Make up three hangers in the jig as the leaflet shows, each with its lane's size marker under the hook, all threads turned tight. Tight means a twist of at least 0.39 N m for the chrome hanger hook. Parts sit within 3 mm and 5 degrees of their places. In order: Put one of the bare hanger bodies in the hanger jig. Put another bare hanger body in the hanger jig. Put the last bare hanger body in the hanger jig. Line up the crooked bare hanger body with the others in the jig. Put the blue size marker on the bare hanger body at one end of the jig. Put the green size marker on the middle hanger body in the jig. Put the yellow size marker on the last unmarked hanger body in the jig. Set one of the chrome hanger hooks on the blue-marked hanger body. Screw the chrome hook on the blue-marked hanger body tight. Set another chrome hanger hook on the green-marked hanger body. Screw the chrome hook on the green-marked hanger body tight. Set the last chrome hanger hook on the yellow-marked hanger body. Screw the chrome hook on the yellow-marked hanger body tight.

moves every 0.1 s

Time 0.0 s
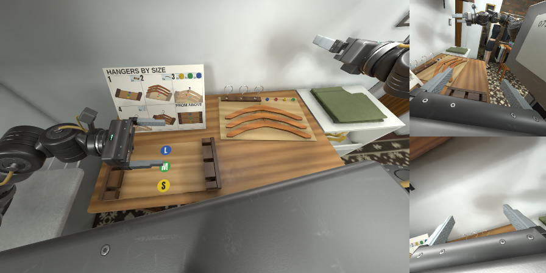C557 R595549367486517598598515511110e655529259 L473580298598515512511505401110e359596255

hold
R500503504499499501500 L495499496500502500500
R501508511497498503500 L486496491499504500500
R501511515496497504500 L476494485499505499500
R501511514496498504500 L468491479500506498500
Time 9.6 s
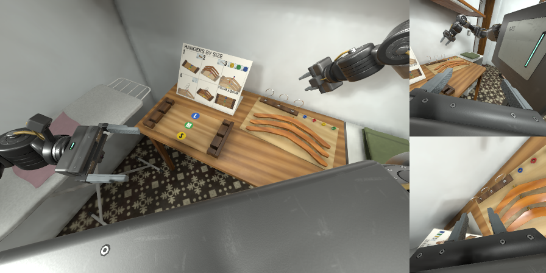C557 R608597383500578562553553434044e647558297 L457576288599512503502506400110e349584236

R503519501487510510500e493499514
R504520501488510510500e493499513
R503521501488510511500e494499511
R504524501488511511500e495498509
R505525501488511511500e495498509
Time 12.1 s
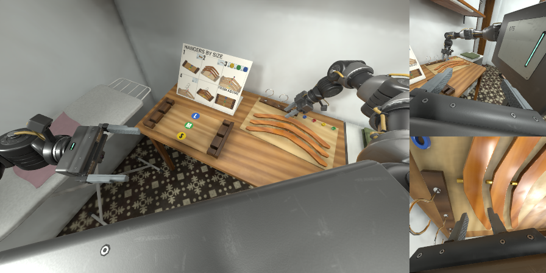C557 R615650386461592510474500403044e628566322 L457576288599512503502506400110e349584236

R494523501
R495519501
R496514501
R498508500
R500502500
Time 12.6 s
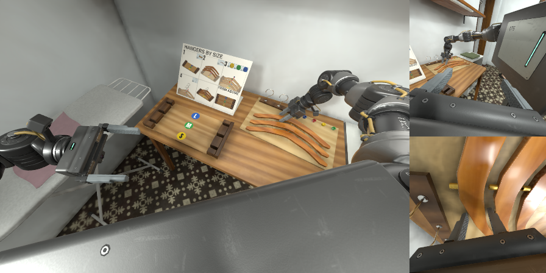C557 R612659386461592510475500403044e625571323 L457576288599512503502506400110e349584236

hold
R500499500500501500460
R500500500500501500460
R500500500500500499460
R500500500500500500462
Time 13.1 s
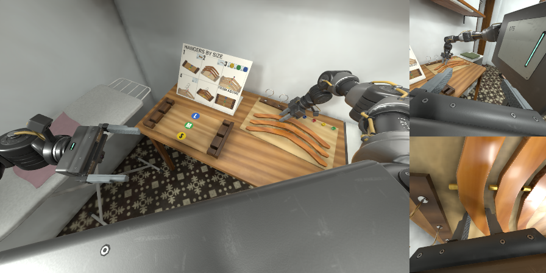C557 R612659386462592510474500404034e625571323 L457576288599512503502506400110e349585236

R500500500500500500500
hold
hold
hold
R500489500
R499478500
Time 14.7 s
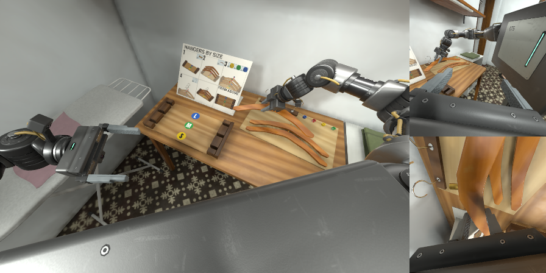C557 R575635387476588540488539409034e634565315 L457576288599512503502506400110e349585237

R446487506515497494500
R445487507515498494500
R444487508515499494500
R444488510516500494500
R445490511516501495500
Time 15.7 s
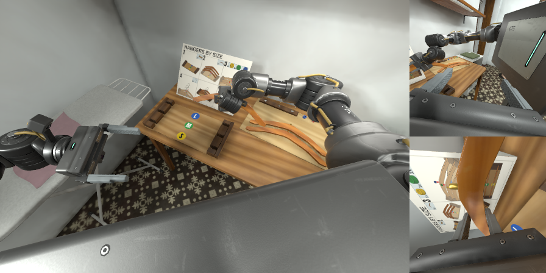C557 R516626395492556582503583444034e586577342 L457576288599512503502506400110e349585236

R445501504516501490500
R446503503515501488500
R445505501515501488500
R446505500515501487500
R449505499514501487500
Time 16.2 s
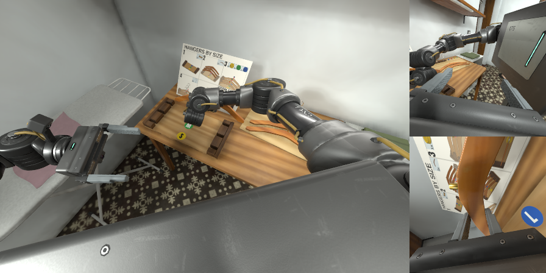C557 R487627396502531595520593469034e548580343 L457576288599512503502506400110e349585236

R454505499513501488500
R465505499510501491500
R478503499506501494500
R491502500
R499501501500500499500
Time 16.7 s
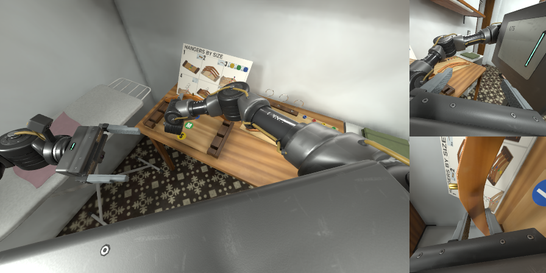C557 R470629396507515599533593484034e525580336 L457576288599512503502506400110e349585236

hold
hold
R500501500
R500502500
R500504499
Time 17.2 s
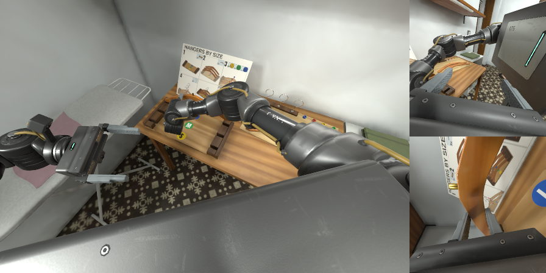C557 R470629396507515599533593483034e525580336 L457576288599512503502506400110e349585236

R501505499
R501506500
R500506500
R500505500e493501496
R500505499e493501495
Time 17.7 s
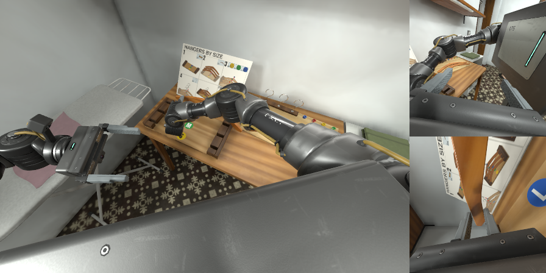C557 R470632396507515599533593483027e523581335 L457576288599512503502506400110e349584236

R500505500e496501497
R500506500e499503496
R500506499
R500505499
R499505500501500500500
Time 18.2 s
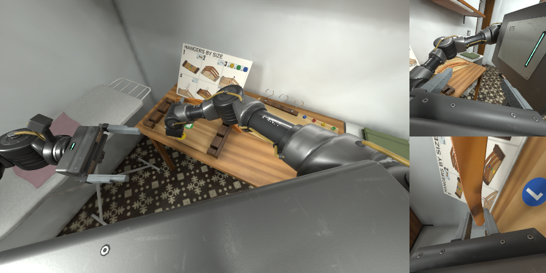C557 R470636396507515599533593483027e521582334 L457576288599512503502506400110e349585236

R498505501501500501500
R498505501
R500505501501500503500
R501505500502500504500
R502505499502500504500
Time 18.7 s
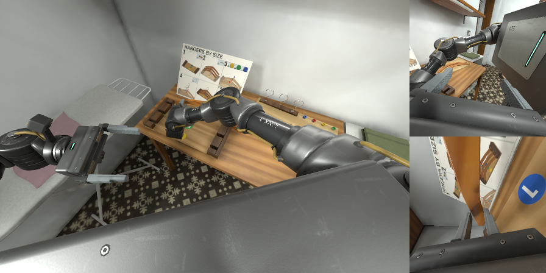C557 R470638396507514599531594485027e520583332 L457576288599512503502506400110e349585236

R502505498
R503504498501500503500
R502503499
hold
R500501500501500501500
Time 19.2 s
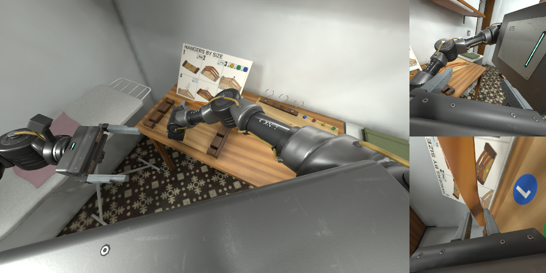C557 R471640396507513599528595486027e520584332 L457576288599512503502506400110e349585236

R500500500
R500500500500500501523
R500500500500500500500
hold
hold
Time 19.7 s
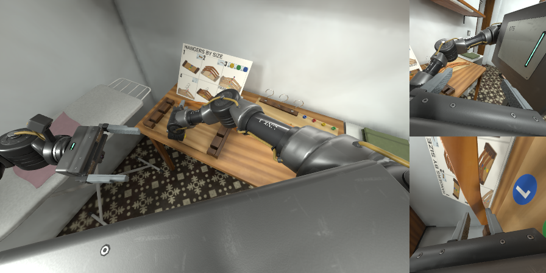C557 R471641396507512599528595486043e520584332 L457576288599512503502506400110e349585236

hold
hold
hold
hold
hold
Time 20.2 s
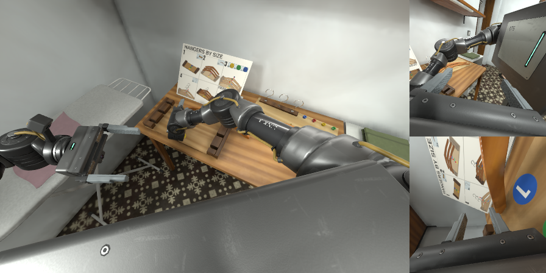C557 R471640396507512599528595486050e520584332 L457576288599512503502506400110e349585236

hold
R497499490
R494498480
R495499474498499501500
R499498474497498502494
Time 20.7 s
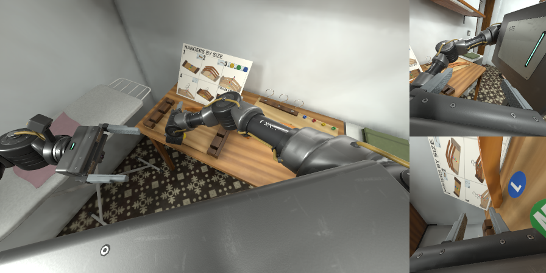C557 R469640389506513599528595485050e522587332 L457576288599512503502506400110e349585236

R508497477493496503500
R517495481490494505500
R526494483488492507500
R531494483486491507500
R534494483485491508500
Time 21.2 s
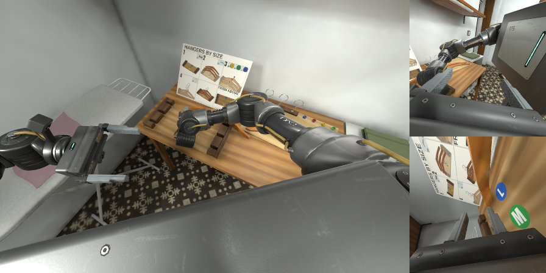C557 R478638378492532594522593470044e546591338 L457576288599512503502506400110e349584236

R537494483484492508500
R540494485484492508500
R544494487484493508500
R548495489485494508500e565467503
R553497490484495507500e571448504
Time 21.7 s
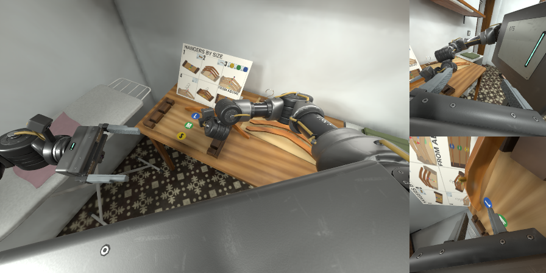C557 R500635370474555579514584447044e581587340 L457576288599512503502506400110e349584236

R554497494484496506500e576453491
R554498496485498506500e575471477
R555499500486499506500e568479468
R556500504487501505500e563481466
R556501506489502504500e553483464
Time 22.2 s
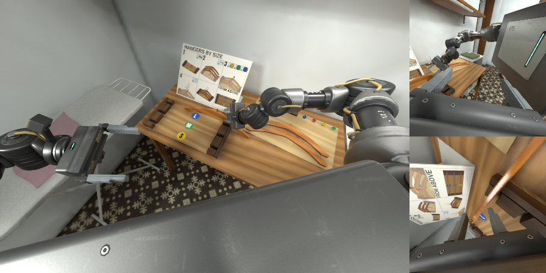C557 R529634369466570562508568427044e618570329 L457576288599512503502506400110e348585236

R555502507489503504500e545483465
R555503507489503505500e539482465
R555503507489504505500e534485466
R555504505489504506500e529489466
R555505503488503507500e524488469
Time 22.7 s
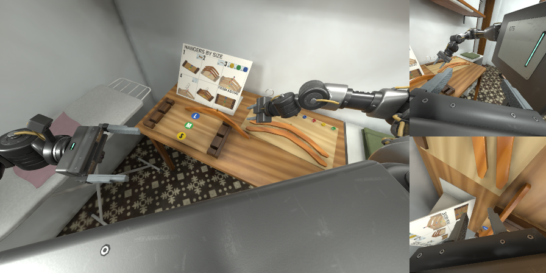C557 R559636373463578550498553415044e638563311 L457576288599512503502506400110e349585236

R555506502487503508500
R554505501487504509500
R554506499487504510500
R554507498486504511500
R553507497486503512500
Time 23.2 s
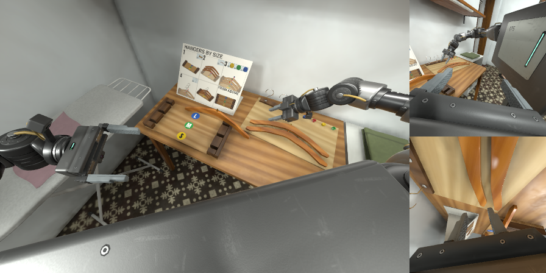C557 R588639374452581533485529406044e647558298 L457576288599512503502506400110e349584236

R551506496486503512500
R548506495487503512500
R542506495488503511500
R531504497491503509500
R520502498494502506500
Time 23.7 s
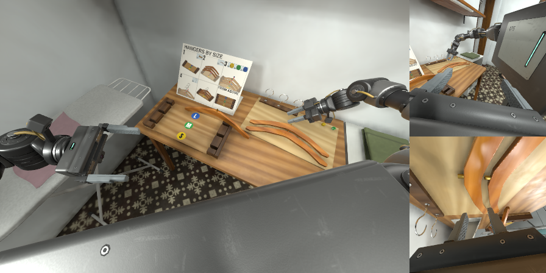C557 R612642372437575518476503403044e645560300 L457576288599512503502506400110e348584236

R509501499
R502500500
R500500500500500500500
hold
hold
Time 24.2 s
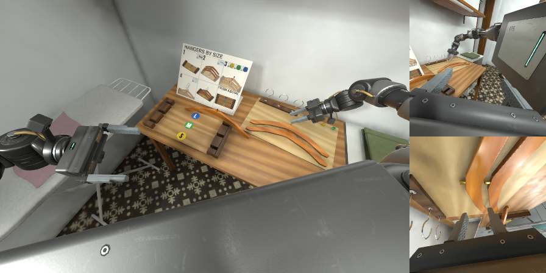C557 R614642371435574517475500403044e644561302 L457576288599512503502506400110e349584236

R496507501
R493514501
R490520501
R489523502500501500500
R490523503
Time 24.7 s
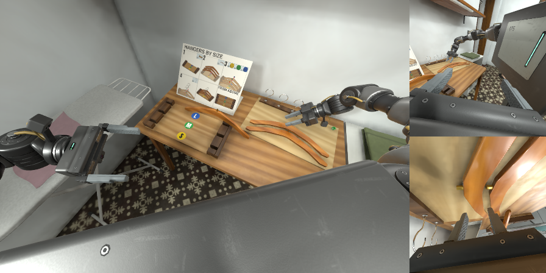C557 R610650372435574517475500403044e642565304 L457576288599512503502506400110e349584236

R491520502
R492516502
R494513501
R497507501
hold
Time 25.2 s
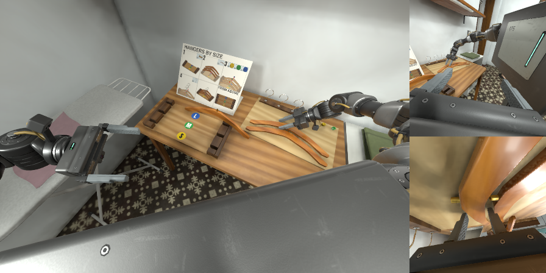C557 R607658373435574517474500403044e640569306 L457576288599512503502506400110e349584236

hold
R500499500500500500460
R500500500500500500460
R500500500500500500460
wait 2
R500500500500500500464
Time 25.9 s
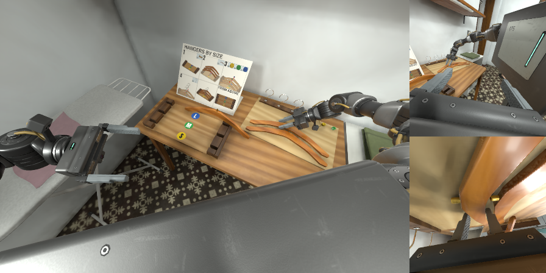C557 R607658373435574517474500403035e640569306 L457576288599512503502506400110e349584236

hold
hold
R500489500
R499478499e507484494
R494469498501500499500
R487467497503501498500
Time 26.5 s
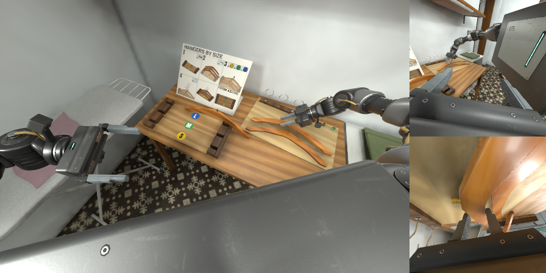C557 R606650373436574518474501403035e643564303 L457576288599512503502506400110e348585236

R478471495506502497500
R468476494508502497500
R459479493510502496500
R453479492512502495500
R449479492513501494500
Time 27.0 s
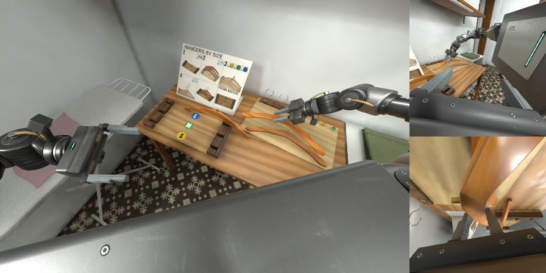C557 R588638370442575532471518406035e649558293 L457576288599512503502506400110e348585236

R447479493513500494500
R448481493512499494500
R447482495512497495500
R447483496511496495500e487505525
R446483497511495494500
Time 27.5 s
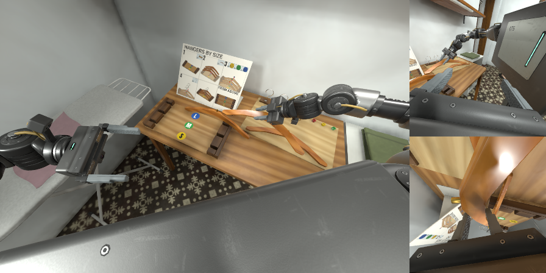C557 R560628366449571548477542412035e645560300 L457576288599512503502506400110e348585236

R446484498511494494500
R444486498510493493500
R444488500510492493500
R444491502511493492500
R445494504512494491500
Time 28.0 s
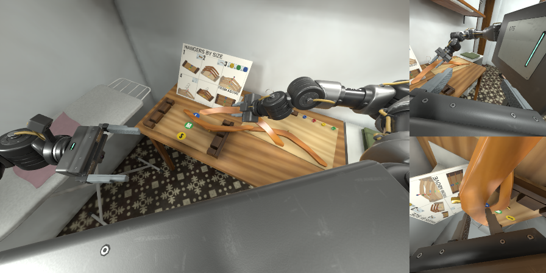C557 R531621366451567556494561421035e628565322 L457576288599512503502506400110e349585236

R444497505514496491500e439507547
R446501507515498490500
R446503507516499490500
R448505508516499490500
R451507509516500489500e418509522
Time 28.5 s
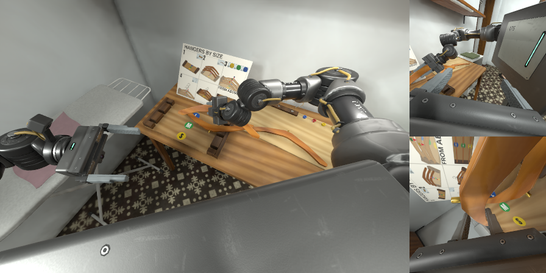C557 R501621369459557571510580441035e592570343 L457576288599512503502506400110e349585236

R453507509517501489500e417515513
R453507509517502490500e425525503
R455510509517503490500e435525497
R457511510517503490500
R460511509516503491500
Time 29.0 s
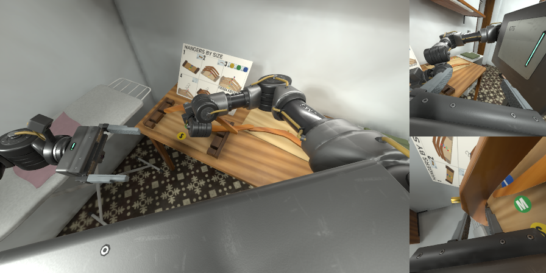C557 R476625374471539587525591468035e553578345 L457576288599512503502506400110e349585236

R463508508514503492500
R472507506511502493500
R483505505507502495500
R494503503503501498500
hold
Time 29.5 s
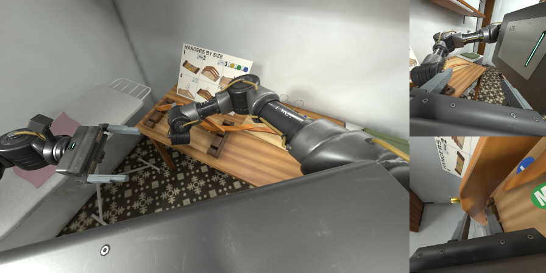C557 R463628376477525594533593483035e532576340 L457576288599512503502506400110e349585236

R502500501500500500500
hold
R500501500
R500503499
R500505500
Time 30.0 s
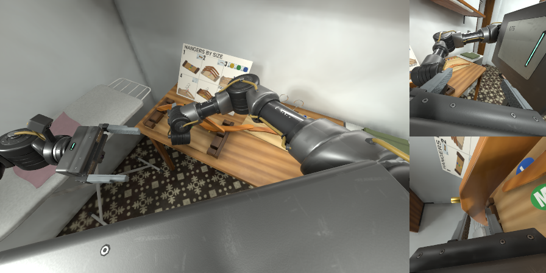C557 R463629376477525594533593484035e532576340 L457576288599512503502506400110e349585236

R500505500501500500500
R500505500
R501506500
R501506500
R500506500
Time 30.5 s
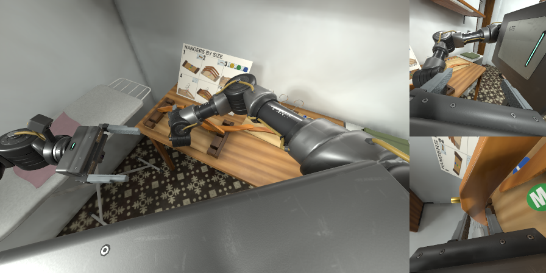C557 R463632377477524594533593485035e530576340 L457576288599512503502506400110e349585236

R500505500
R500505499
R500505499
R500506500
R500506500
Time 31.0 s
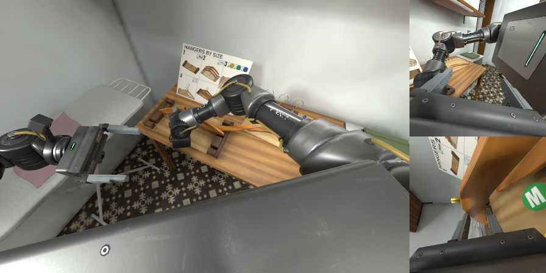C557 R463635376477524594533593484035e528576339 L457576288599512503502506400110e349585236

R499505501
R498505501500500501500
R499504500
R500505500501500502500
R500505501502500503500
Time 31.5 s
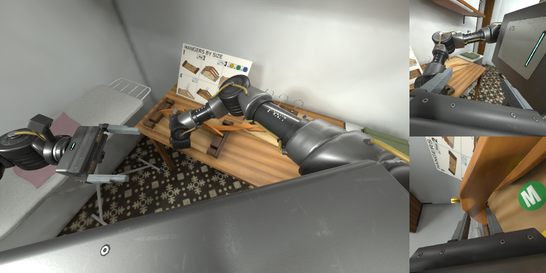C557 R462638377477523594532594485035e526576338 L457576288599512503502506400110e349585237

R501505500501500503500
R501505500501500502500
R502504499501500502500
hold
R501502500
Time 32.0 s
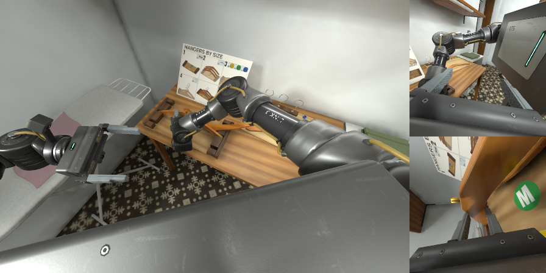C557 R463640376476520595527595487035e525577337 L457576288599512503502506400110e349585236

hold
hold
R500501500500500500515
hold
hold
